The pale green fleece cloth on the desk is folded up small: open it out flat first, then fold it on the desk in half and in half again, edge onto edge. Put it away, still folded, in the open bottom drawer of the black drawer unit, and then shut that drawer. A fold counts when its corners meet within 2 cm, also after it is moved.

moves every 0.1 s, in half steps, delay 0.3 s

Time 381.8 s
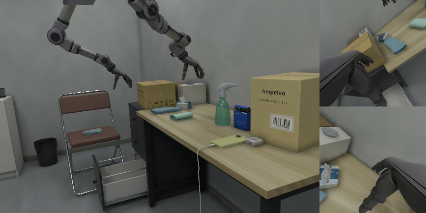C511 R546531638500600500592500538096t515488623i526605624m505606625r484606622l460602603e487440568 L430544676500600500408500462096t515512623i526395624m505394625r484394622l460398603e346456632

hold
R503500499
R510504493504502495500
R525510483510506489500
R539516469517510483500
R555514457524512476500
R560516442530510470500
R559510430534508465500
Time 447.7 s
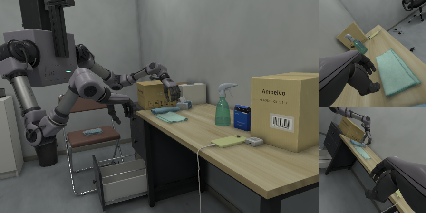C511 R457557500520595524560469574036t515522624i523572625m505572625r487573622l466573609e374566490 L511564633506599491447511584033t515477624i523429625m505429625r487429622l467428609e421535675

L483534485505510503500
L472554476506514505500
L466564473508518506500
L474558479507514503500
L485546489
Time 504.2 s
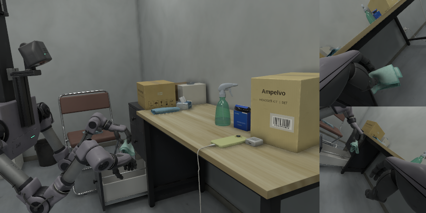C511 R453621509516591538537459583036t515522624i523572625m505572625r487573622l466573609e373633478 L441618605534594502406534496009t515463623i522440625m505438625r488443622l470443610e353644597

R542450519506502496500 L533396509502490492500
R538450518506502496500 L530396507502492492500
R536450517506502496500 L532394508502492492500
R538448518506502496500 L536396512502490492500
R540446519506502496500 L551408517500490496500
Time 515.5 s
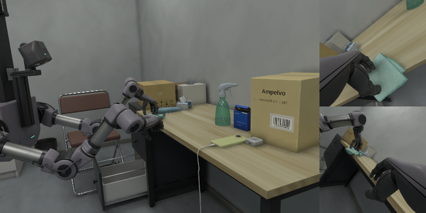C511 R484583524524584549537446575036t515522624i523572625m505572625r487573622l466573609e399600485 L479582618501600500411501454047t515484624i523422625m505422625r486422622l465421610e404593593

L504502502501500498500
L510504502501502498500
L518504504501504498500
L527502504500506500500
L531502504500506500500
L531502504501506498500i500498501
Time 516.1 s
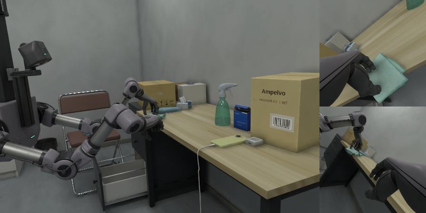C511 R484584524524584549537446575036t515522624i523572625m505572625r487573622l466573609e399600485 L480583618501600500411501454046t515484624i523423625m505422625r486422622l465421610e404593593

L531504504501506498500
L530502503500506500500
L525502503500506500500
L521502503t500501500i500497500m500497501r500499500l500499500
L513504501t500503500i500495500m500495501r500497500l500498500
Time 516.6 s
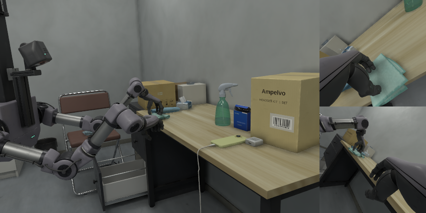C511 R484583524524584549537446575036t515522624i523572625m505572625r487573622l466573609e399600485 L488583619501600501409502459047t515484624i523423626m505423625r486422622l465421610e406588594

L508504502t500501500i500497500m500496501r500499500l500499500
L505502503t501505500i501494499m500493500r500496500l499497500
L505502503t501503500i500497499m500495500r500499500l500499500
L505502503t501506500i501493499m500492500r500495500l499496500
L506502501t500504500i500497500m500495500r500498500l500499500
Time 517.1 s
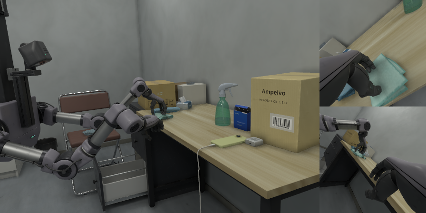C511 R484584524524584549537446575036t515522624i523572625m505572625r487573622l466573609e399600485 L492583620501600501408501462051t515486624i523420626m505421625r486421622l465420610e407584595

L506502501t500507500i500497500m500492500r500495500l499496500
L506502501i500501501m500495500r500498500
L505502503t500508500i500498501m500494500r500495500
L505502503t501510499i500496500m500493500r499494500l499497500
Ll499497499
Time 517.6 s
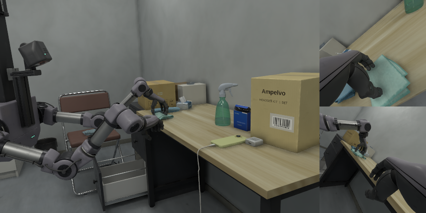C511 R484583524524584549537446575036t515522624i523572625m505572625r487573622l466573609e399600485 L494583621501600501408501462063t515492624i524414625m505413625r486416622l464416610e407582595

Lt501507499i500496499l499496499
Lt500504500i500498500m500501500
Lt500495501i500503500r500502500l500499500
Lt500487501i500506500m500503500r500505500l501503500
Lt500481500i499509500m500504500
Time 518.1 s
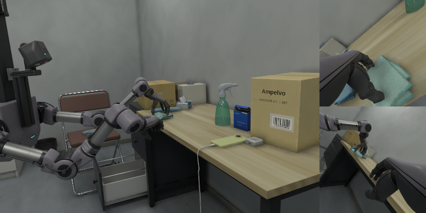C511 R484583524524584549537446575036t515522624i523572625m505572625r487573622l466573609e399600485 L495583621501600501408501462078t516501624i524410625m505405625r485409622l464413610e407581595

Lt500484500m500504500r500504500l501503500
Lt500489500i500506500m500505500r500505500l501504500
Lt500493500i500506500m500506500r501507500l501506500
Lt500496500m500506500r501507500l501507500
Lt500498500m500505500r501507500l501506500
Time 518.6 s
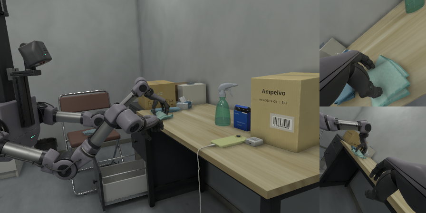C511 R484584524524584549537446575036t515522624i523572625m505572625r487573622l466573609e399600485 L495583621501600501408501462059t515487624i524418625m505409625r486414622l464414609e407581595

Li500502500m500504500r501506500l501505500
Li500502500m500503500l501504500
Li500502500m500503500r500503500
Lr500502500l500502500
L500496500r500502500l500502500
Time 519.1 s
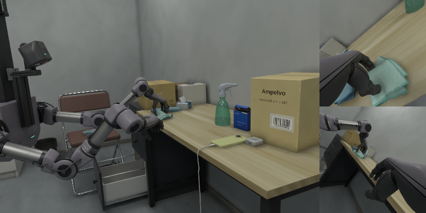C511 R484583524524584549537446575036t515522624i523572625m505572625r487573622l466573609e399600485 L495583621501600501408501462048t515483625i523423625m505417625r487424622l466423609e407581595

L500486500i500501500m500501500r500502500
L499474497501502498500m500501500r500502500l500502500
L499464497i500501500m500501500
L492450494503500495500t500501500i500499500r500499500l500499500
L482438487504500491500m500502500r500497500l499497500
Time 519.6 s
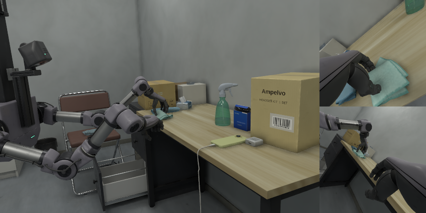C511 R484584524524584549537446575036t515522624i523572625m505572625r487573622l466573609e399600485 L495581621501600501408502462045t515482625i523425625m505420625r487428622l467427609e408580595

L479438484503500488500t500503500i500496500m500501500r499493500l499493500
L480452486502500490500t500503500i500496500m500499500r499493500l499493500
L488470492503500495500m500499500
hold
L500498500
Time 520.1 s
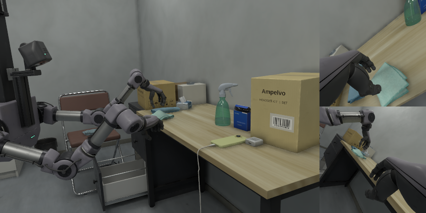C511 R484584524524584549537446575036t515522624i523572625m505572625r487573622l466573609e399600485 L491567618509600503408509462046t515484625i523423625m505422625r487424622l466423609e408576593

hold
hold
L500508504499496502500t500503500i500497500m500497500r500497500l500498500
L499520511497490505500
L500534515495482511500m500498500r500498500
L500544520494476513500
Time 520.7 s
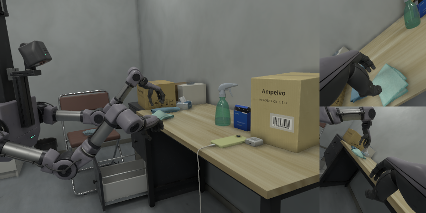C511 R484583524524584549537446575036t515522624i523572625m505572625r487573622l466573609e399600485 L490564618510599504408511463050t515485625i523421625m505421625r486420622l465420609e408576592

L500546518495480511500
L499540511497488507500
L499534506498494504500
L501528503
L499528502
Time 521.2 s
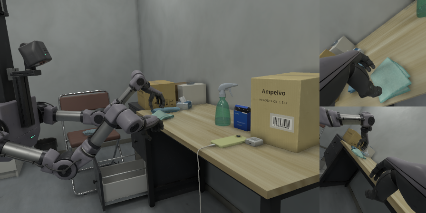C511 R484583524524584549537446575036t515522624i523572625m505572625r487573622l466573609e399600485 L490573621501600501414502449055t515488625i524418625m505418625r486418622l465418609e408577593

L500528500
L500524500
L500518500
L500512500
L500508500
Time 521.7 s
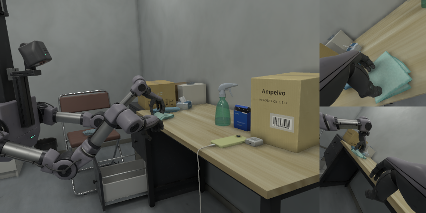C511 R484584524524584549537446575036t515522624i523572625m505572625r487573622l466573609e399600485 L490581622500600500415500447055t515488625i524418625m505418625r486418622l465418609e407582594

hold
hold
L498512499500500500500m500498501
L498516499t500501500i500497501m500497501r500499500l500498500
L498514499500502500500t500502500i500495501m500495501r500498500
L501514498t500501499i500496500r500499500
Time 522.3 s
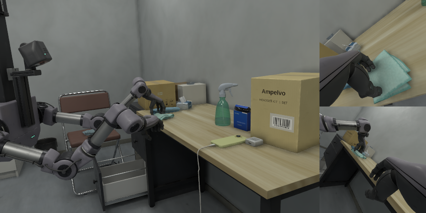C511 R484583524524584549537446575036t515522624i523572625m505572625r487573622l466573609e399600485 L490583622500600500416501447055t515489625i524419625m505419625r486418622l465418609e407584594

L504514500499504502500t500504500i501493500m500492501r500497500l499497500
L504514500499506502500t500502500i501494500m500494501r500499500l500499500
L504514502t500505500i501491499m500491500r500496500l499497500
L504514502501504503500t500502500i501494499m500493500r500499500l500501500
L504514500501504503500t500506500i501490499m500490500r500496500l499498500
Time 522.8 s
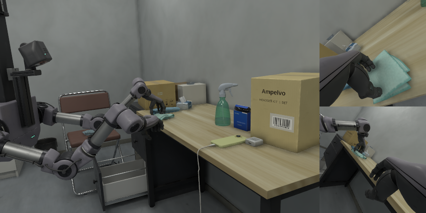C511 R484584524524584549537446575036t515522624i523572625m505572625r487573622l466573609e399600485 L490583622502600501415502448058t515491624i524418626m505417625r486416622l464416609e406585594

L504514500499504502500t500503500i501494500m500493501r500499500l500499500
L504514500499504502500t500507500i501491500m500489501r500496500l500499500
L504512500499506502500t500505500i500496500m500491501r500499500l500499500
L504512500499506502500t500508500i501494500m500487501r500496500l499496499
L504514500t500511500i501493500m500484500r500495500l499494498
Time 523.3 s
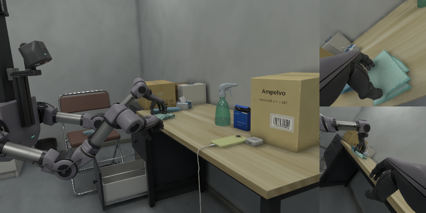C511 R484583524524584549537446575036t515522624i523572625m505572625r487573622l466573609e399600485 L492584623502600501413502451067t515493624i524410625m505413625r486412622l463413609e407584595

Lt500511500m500484500
L501512498499502502500t500510499m500487499
L497512496t500505499m500495499l500499500
R496502498 Lt501492501i500505501m500506501r500501500
Lt501484501i499509501m500510501
